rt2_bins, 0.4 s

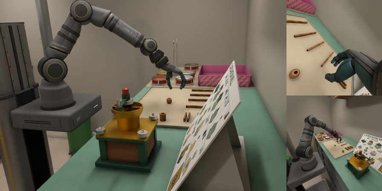R 540 211 907, 4 1 -100, 100 7 4, 33, tips 13 16 105, 20 62 105, 5 62 105. Base. Camera 710 -876 1203, -28 92 -29, 96 27 -6

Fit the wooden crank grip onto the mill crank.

0 102 164 107 126 134 126 149 128 128 128 128 128 128 128 128 128 128 128 128
